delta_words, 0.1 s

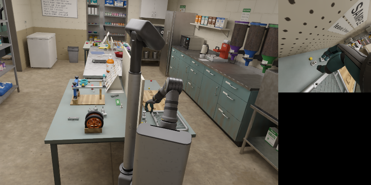R 127 696 1325, 0 100 -1, -65 1 76, 28, tips 13 19 104, 17 59 105, 3 59 105. Base. Camera 831, 3 38 92, 100 -8 0

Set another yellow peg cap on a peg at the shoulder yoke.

R left 21 down 49 away 34 tipaway 1 close 1t500500500m500500500 B500500500
